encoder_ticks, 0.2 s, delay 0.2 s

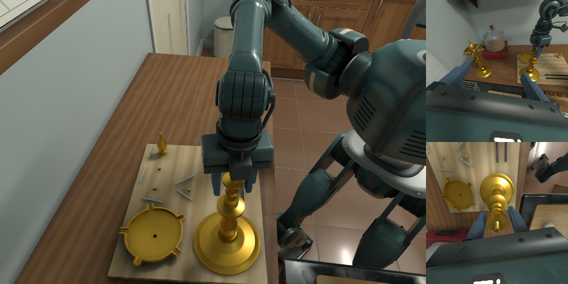R joints 131 16 -126 77 -47 83 166, 506 -102 229, -1 -1 -100, -86 52 0, 49. L joints 79 63 -16 131 -93 87 13, 385 219 419, 82 -44 -37, -56 -74 -37, 110. Torso joints 319. Base. Camera 740 126 667, -45 -55 -70, -78 62 1
3543,2231,617,2924,1518,2989,3937,49,2951,2766,1865,3542,994,3041,2196,110,319,0,0,2048

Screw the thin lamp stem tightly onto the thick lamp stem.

3526,2244,643,2924,1496,3002,3810,51,2951,2765,1864,3542,994,3041,2196,110,319,0,0,2048
